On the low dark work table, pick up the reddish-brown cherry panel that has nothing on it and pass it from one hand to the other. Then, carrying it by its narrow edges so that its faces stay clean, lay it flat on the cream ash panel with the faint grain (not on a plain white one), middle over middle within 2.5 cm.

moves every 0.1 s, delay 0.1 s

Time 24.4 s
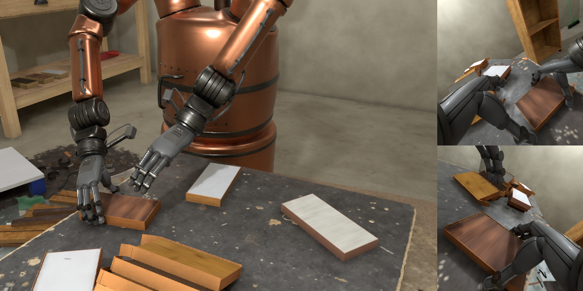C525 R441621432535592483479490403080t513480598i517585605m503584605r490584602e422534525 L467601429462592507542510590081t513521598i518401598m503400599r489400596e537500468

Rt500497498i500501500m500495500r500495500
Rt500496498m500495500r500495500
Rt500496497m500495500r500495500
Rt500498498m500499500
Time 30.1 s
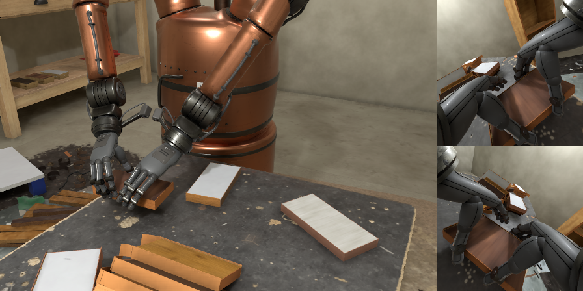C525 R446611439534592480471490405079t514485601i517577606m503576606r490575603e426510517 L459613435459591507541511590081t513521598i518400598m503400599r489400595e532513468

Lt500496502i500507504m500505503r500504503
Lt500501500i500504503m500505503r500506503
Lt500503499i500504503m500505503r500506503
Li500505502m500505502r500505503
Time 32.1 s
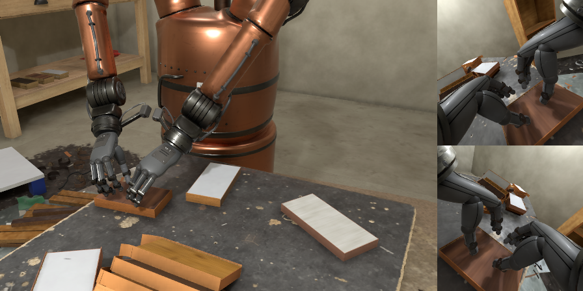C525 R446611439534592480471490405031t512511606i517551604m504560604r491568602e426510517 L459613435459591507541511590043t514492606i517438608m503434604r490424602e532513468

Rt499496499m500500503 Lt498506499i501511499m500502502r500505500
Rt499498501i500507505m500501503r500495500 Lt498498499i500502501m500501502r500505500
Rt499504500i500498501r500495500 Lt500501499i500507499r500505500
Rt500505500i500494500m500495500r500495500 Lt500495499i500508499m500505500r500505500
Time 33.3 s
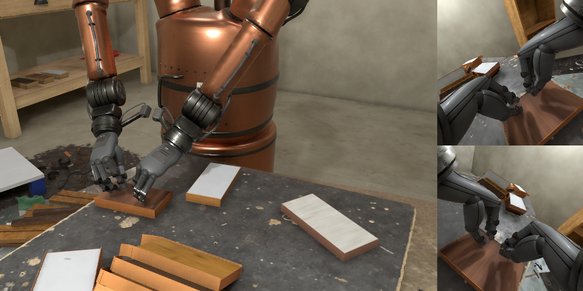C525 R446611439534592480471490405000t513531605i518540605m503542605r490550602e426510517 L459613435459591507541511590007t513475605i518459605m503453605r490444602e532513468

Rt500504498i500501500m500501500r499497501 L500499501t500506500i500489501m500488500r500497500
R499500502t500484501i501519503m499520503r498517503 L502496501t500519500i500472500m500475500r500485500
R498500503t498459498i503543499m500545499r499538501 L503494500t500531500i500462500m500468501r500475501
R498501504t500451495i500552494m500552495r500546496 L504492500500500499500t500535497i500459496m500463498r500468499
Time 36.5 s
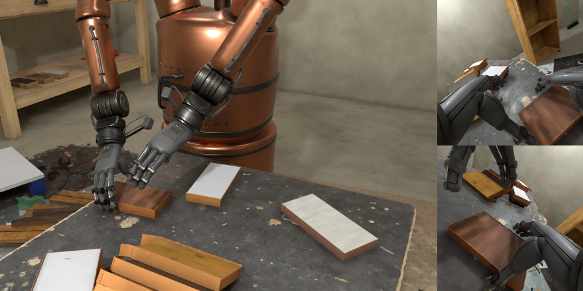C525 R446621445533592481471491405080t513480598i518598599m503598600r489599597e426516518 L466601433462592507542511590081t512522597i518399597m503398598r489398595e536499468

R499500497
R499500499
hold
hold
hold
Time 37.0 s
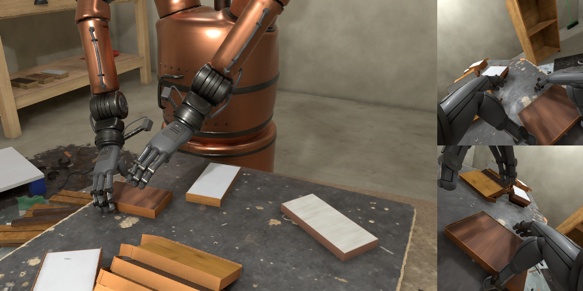C525 R446621443533592481471491405080t513480598i518598599m503598600r489599597e426517518 L466601433462592507542511590081t512522597i518399597m503398598r489398595e536499468

Rt500505503i500496503m500496503r500495503
hold
Ri500495503m500496503r500495503
Rt500504502i500493504m500495503r500495503
Rt500502500i500493503m500495502r500495502
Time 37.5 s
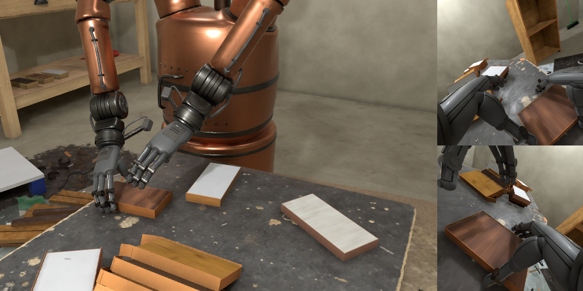C525 R446621444533592481471491405080t513484601i518594602m503594603r489594600e426517518 L466601433462592507542511590081t512522597i518399597m503398598r489398595e536499468

Rm500494502r500495502
Rt500501500i500496501m500495501r500495501
Rt500499500i500498501m500496501r500494500
Ri500493501m500495500r500495500
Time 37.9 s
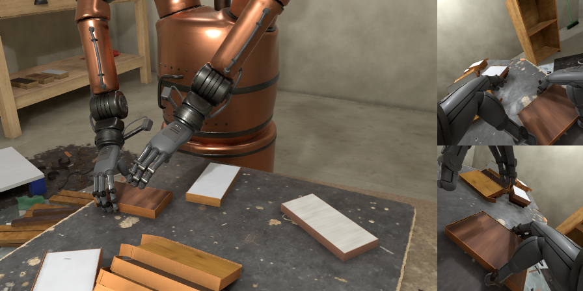C525 R446621443533592481471491405080t513485601i518587605m503588605r489588602e426517518 L466601433462592507542511590081t512522597i518399597m503398598r489398595e536499468

Rm500495500r500495500
Ri500499500m500496500r500495500
Ri500503500m500495500r500495500
Rm500495500r500494500
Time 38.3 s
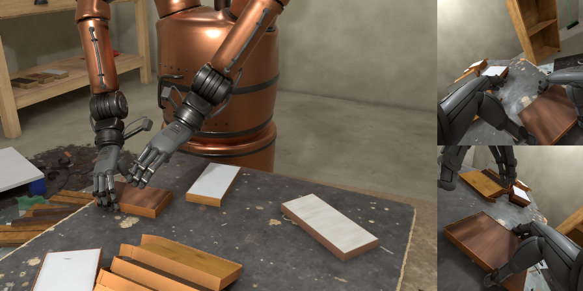C525 R446621443533592481471490405080t513484601i518583605m503583605r490582602e426517518 L466601433462592507542511590081t512522597i518399597m503398598r489398595e536499468

Rm500495500r500494500
Rt500510503i500497501m500498500r500497500
Rt500528506i499487503m500494500r500499500
Rt501544503i499477502m500489499r500495501
Rt500547501i499473502m500485499r500491501
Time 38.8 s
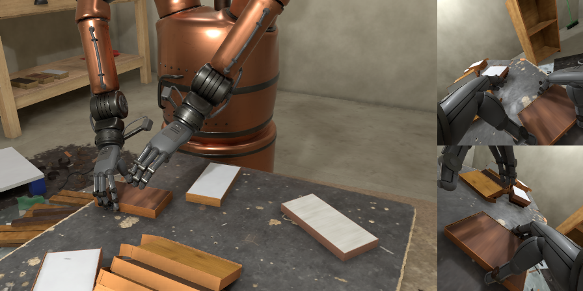C525 R446621444533592481471490405080t514487602i518584606m503580605r490579602e426517518 L466601433462592507542511590081t512522597i518399597m503398598r489398595e536499468

Rt500548500i499472500m500480497
Rt500549500i500471499
hold
Rt499549500i500473499m501481498
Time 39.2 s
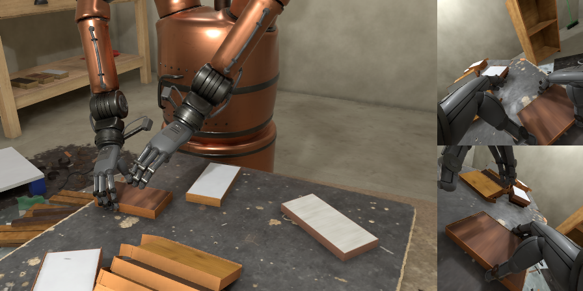C525 R446621443533592481471491405079t514489603i517581606m503580605r490579602e426517518 L466601433462592507542511590081t512522597i518399597m503398598r489398595e536499468

hold
Rt499525504i500487501m500490500r500496500
Rt501500500i500500501m499500500r500499500
Rt500498499i500502500m500502500r500502500
Rt500497499i500503500m500504500r500504500
Rt499495498i500508497m500513498r500515498
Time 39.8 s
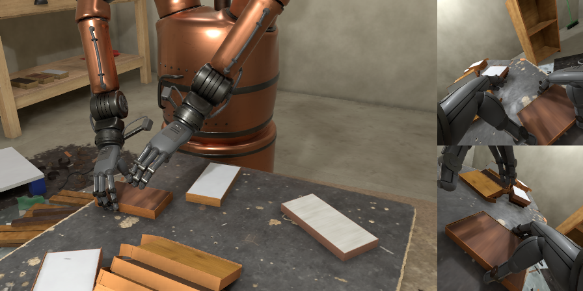C525 R446621443533592481471490405080t515486602i517584605m503582605r490580602e426517518 L466601433462592507542511590081t512522597i518399597m503398598r489398595e536499468

Rt500489493i500516492m500517494r500519495
Rt498492495i501513493m501513495r500517494
Rt498498498r500507496
Ri501505497
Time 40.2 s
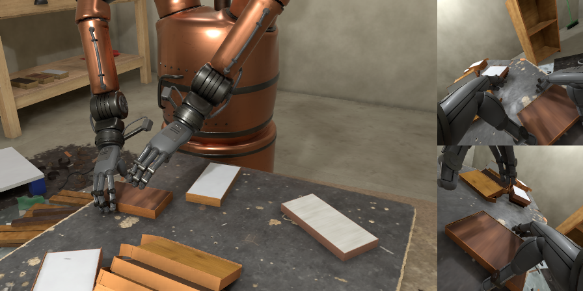C525 R446621444533592481471491405080t514476597i517596601m503598601r490599597e426517518 L466601433462592507542511590081t512522597i518399597m503398598r489398595e536499468

Rr500499500
Rt500502501i500503498
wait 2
R501499503
R502498504
R501500502
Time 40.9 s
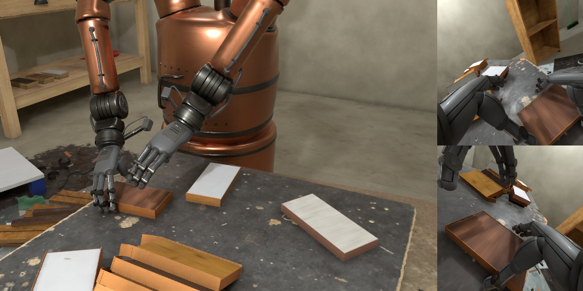C525 R446621444533592481471491405080t513480598i518597601m504598600r490599597e426517518 L466601433462592507542511590081t512522597i518399597m503398598r489398595e536499468

R499503500
R499503499
R499501498
hold
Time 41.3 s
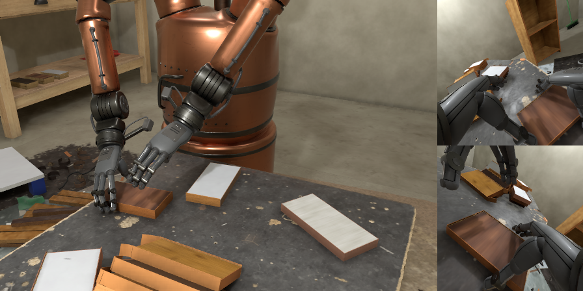C525 R446621444533592481471491405080t513480598i518597601m504598600r490599597e426518518 L466601433462592507542511590081t512522597i518399597m503398598r489398595e536499468

hold
hold
Rt500505502i500488504m500495503r500496503
hold
Rt500504502m500495503r500495503
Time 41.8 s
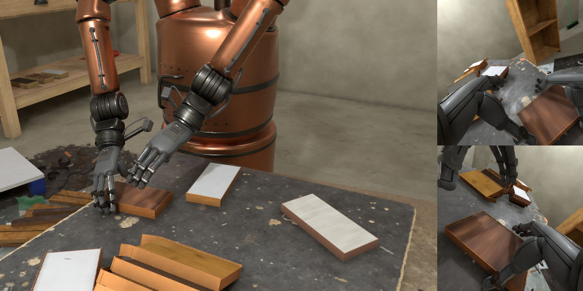C525 R446621443533592481471491405080t513481599i517594602m504598601r490598597e426518518 L466601433462592507542511590081t512522597i518399597m503398598r489398595e536499468

Ri500501500m500495503r500494503
Rt500497499m500495502r500494503
Rm500495501r500495502
Rm500495500r500495501
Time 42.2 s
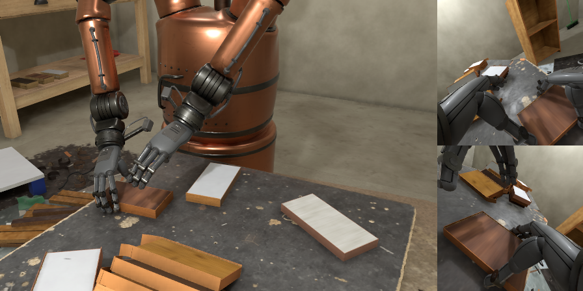C525 R446621443533592481471491405080t513483600i518586605m504591605r490591601e426518518 L466601433462592507542511590081t512522597i518399597m503398598r489398595e536499468

Rt500499499m500494500r500495500
Rm500494501r500495500
Rm500494501r500495500
Rm500495500r500494500
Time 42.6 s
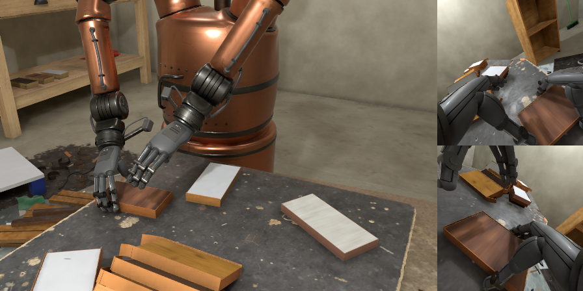C525 R446621443533592481471490405080t513481599i517587605m504584605r490586602e426518518 L466601433462592507542511590081t512522597i518399597m503398598r489398595e536499468

Rm500496500r500494500
Rm500496500r499494500
Rm500495500r499494501
Rt500501500m499500500r499496501
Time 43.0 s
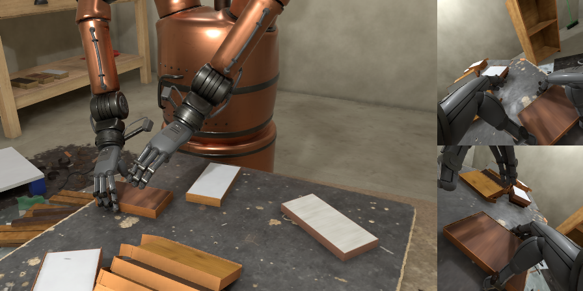C525 R446621443533592481471490405080t513481599i517587605m504578605r490581601e426518518 L466601433462592507542511590081t512522597i518399597m503398598r489398595e536499468

R500501502500501499500t500516505i500491502m500496499
Rt501532506i500481503m500492499
Rt502543504i499475502m500487498
Rm500486499r500497500
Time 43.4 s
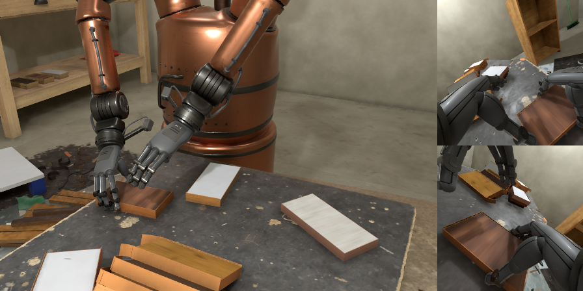C525 R446621443533592480470490405080t513487601i518582606m503577605r490580602e426518518 L466601433462592507542511590081t512522597i518399597m503398598r489398595e536499468

Rt501541501i499475501m500484498r500495500
Ri499475501r500496500
Rt500541501i499475501m501483498r500493500
hold
R500501500
R500499500
R500497500
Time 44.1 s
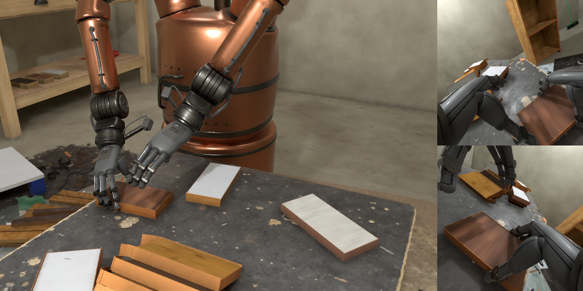C525 R446620443534592480470490405079t513488602i518582606m503578606r489577602e426517518 L466601433462592507542511590081t512522597i518399597m503398598r489398595e536499468

R500495501
R500495501t498538500i499474501m500480497r501493500
hold
Ri499477500
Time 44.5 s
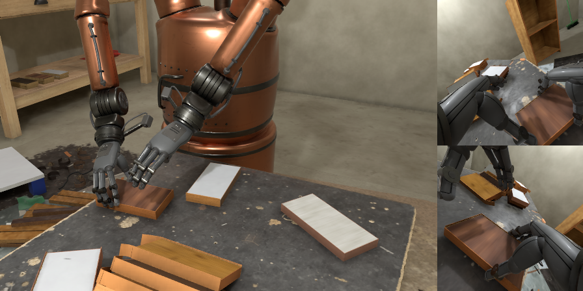C525 R446618443534592480470490405077t515490603i518580607m503580606r489578602e426515518 L466601433462592507542511590081t512522597i518399597m503398598r489398595e536499468

Rt496537500i499486500m502477496r502491500
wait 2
R500500501t495536500r501490501
hold
Rt494536500
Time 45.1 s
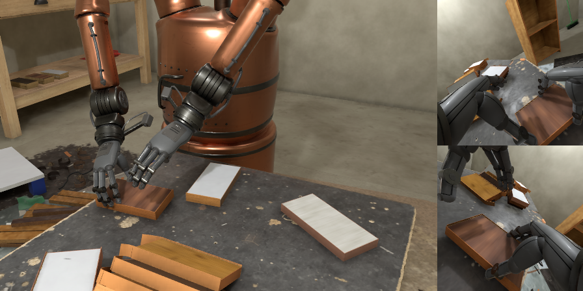C525 R446618443534592480470490405074t515491603i517574608m502581606r489580602e426515518 L466601433462592507542511590081t512522597i518399597m503398598r489398595e536499468

hold
R499500501t493535500i500486500m502476496r502491500
hold
Rt496518502i500493500m501488499r501495500
Rt502500500i499500500m499500500r499500500
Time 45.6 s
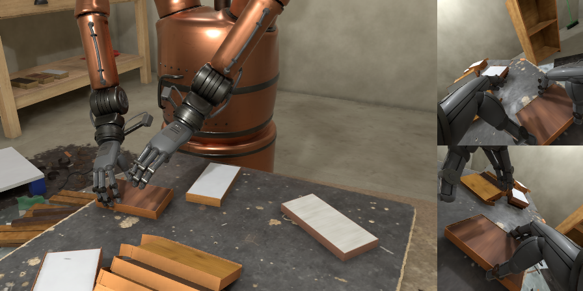C525 R446618443534592480470490405074t513491603i518574608m503581606r489580602e426515518 L466601433462592507542511590081t512522597i518399597m503398598r489398595e536499468

Rt502498500i499503500m499502500r499502500
Rt502496499i499505499m500503500r500503500
Rt500494498i500515495m500512497r500511498
Rt497490494i500525489m501518492r501517495
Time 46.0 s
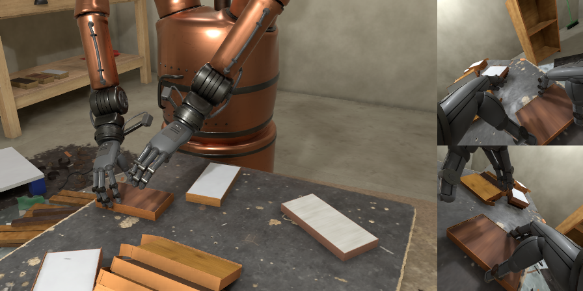C525 R446618443534592480470490405079t514488603i517575608m502584606r489583602e426515518 L466601433462592507542511590081t512522597i518399597m503398598r489398595e536499468

Rt496492495i500524488m501517492r501515495
Rt499496497i501523486m501512493r501510495
Ri501505498m501502499r500503498
Ri500498502m500497501
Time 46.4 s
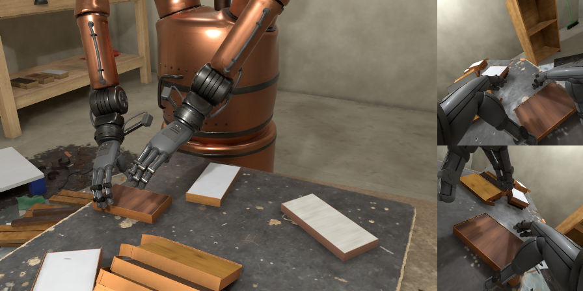C525 R446618443534592480470490405080t512479598i517601596m503603598r490600597e426514518 L466601433462592507542511590081t512522597i518399597m503398598r489398595e536499468

Ri500494505m500495503r500499500
hold
Rm500499501
hold
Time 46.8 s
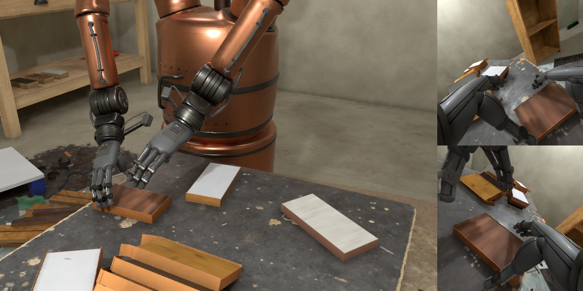C525 R446618443534592480470491405080t513479598i518599598m503600600r489600596e426514518 L466601433462592507542511590081t512522597i518399597m503398598r489398595e536499468

hold
R501505497499502500500
R501510494499503500500
R500509494500502500500
R498505496500501500500
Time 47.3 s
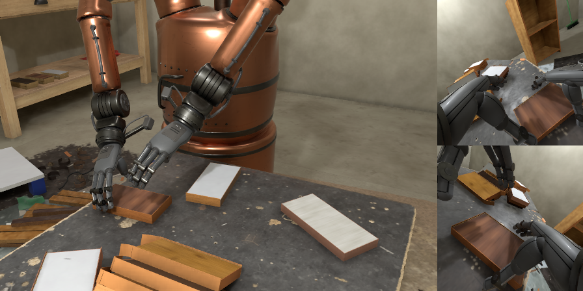C525 R446620442533592479468490406080t513479598i518599598m503600600r489600596e428517517 L466601433462592507542511590081t512522597i518399597m503398598r489398595e536499468

R498502497
R498501498
R499500499
hold
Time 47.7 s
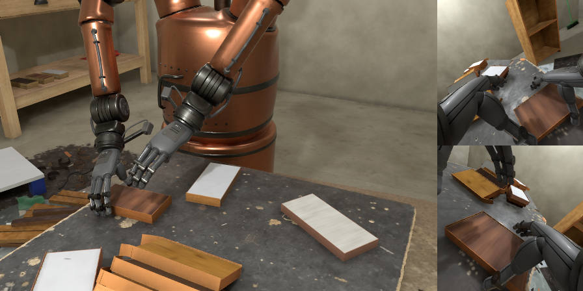C525 R446621439533592479467490406080t513479598i518599598m503600600r489600596e428519517 L466601433462592507542511590081t512522597i518399597m503398598r489398595e536499468

hold
Rt500504502i500495503m500494503r500495503
hold
Rt500504502i500495503m500495503
Ri500496503m500495503r500496503
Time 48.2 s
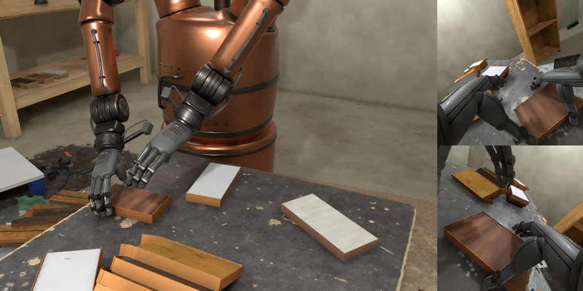C525 R446621439533592479467490406080t513482599i518595601m503596602r490597598e428520517 L466601433462592507542511590081t512522597i518399597m503398598r489398595e536499468

Ri500496503m500495503r500496503
Rt500501501i500494503m500495502r500495503
Rt500498499i500493503m500495501r500494501
Rm500495500r500494501
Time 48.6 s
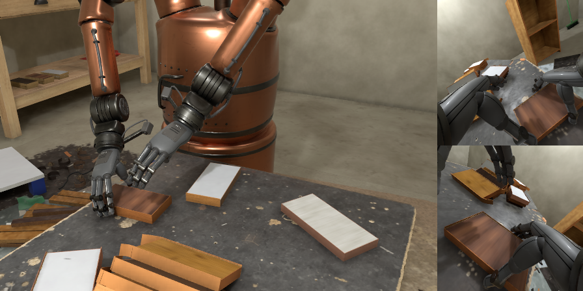C525 R446621439533592479467490406080t513482600i518590604m503590605r490592602e428519517 L466601433462592507542511590081t512522597i518399597m503398598r489398595e536499468

Ri500496501m500495500r500495500
Ri500496500m500495500r500495500
Ri500496500m500495500r500495500
Ri500496500m500495500r500494500
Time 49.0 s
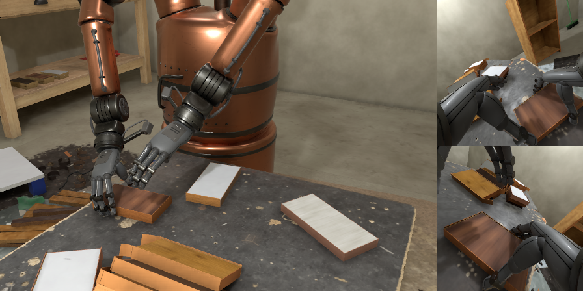C525 R446621439533592479467490406080t513480599i518584606m504584605r490586602e428519517 L466601433462592507542511590081t512522597i518399597m503398598r489398595e536499468

Ri500496500m500495500r500494500
Ri500496500m500495500r500494500
Ri500501500m500495500r499493501
Rm500495500r499493501
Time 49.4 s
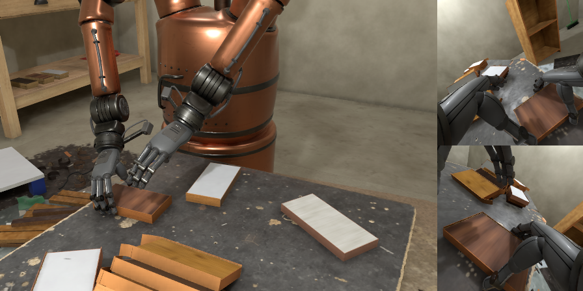C525 R446621439533592479467490406080t513480599i518579606m504578605r490582601e429519517 L466601433462592507542511590081t512522597i518399597m503398598r489398595e536499468

Rt499501500i500501500m499500500r499492501
Rt499518506i500490501m500496500
Rt500534507i500479500m500491499
Rt502546504i499474498m501486498
Ri499474497m500484497r500496500
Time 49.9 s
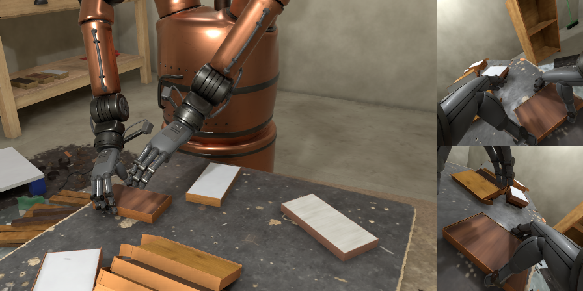C525 R446621439533592478467489406079t513485601i518578606m503576606r490577602e428519517 L466601433462592507542511590081t512522597i518399597m503398598r489398595e536499468

Rt500542501i499471497m500481497r500493500
Ri500469497
Rt498540500m501479497
hold
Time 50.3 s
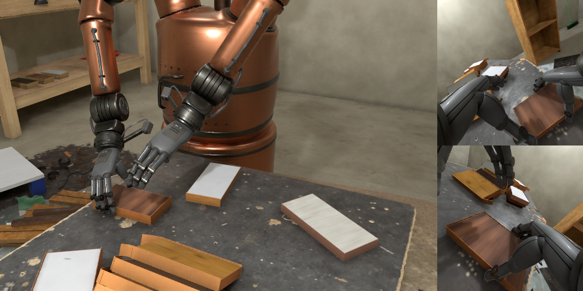C525 R446621439533592479467490406078t516489603i517580605m503579605r490578602e428519517 L466601433462592507542511590081t512522597i518399597m503398598r489398595e536499468

R500501501t496539500
R500499501
R500496501
R500493501
R499492500t495538500
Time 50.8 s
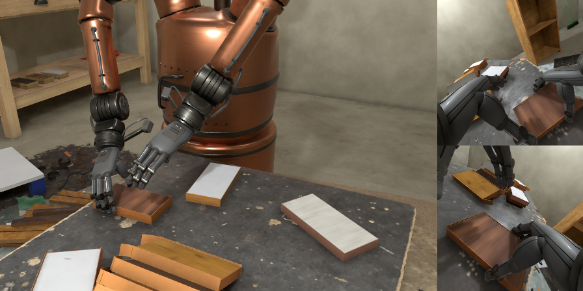C525 R446620440533592479467490406078t515489603i517580605m503579606r489578602e428518517 L466601433462592507542510590081t512522597i518399597m503398598r489398595e536499468

hold
hold
hold
R500495502
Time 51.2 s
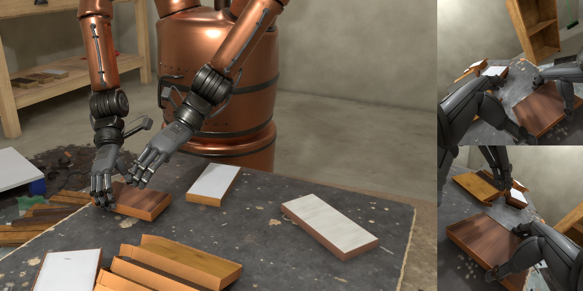C525 R446618439533592479467490406078t514489603i517580605m503579606r489578602e428516517 L466601433462592507542511590081t512522597i518399597m503398598r489398595e536499468

R501490504t496537500i500467497r501492500
R502487505500499500500
R502487507500497500500
R502489507499496500500
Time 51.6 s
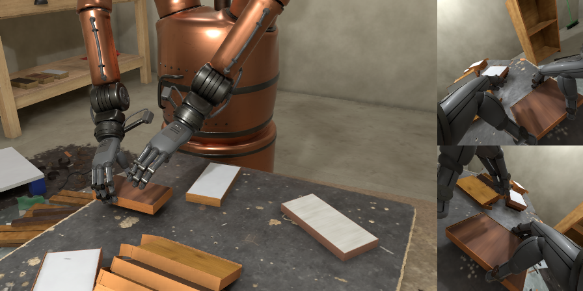C525 R447614441533592479468490406078t513489603i518580605m503579606r490579602e428512517 L466601433462592507542511590081t512522597i518399597m503398598r489398595e536499468

R503493507499496500500t496536501
R502497505
hold
Rt497535501
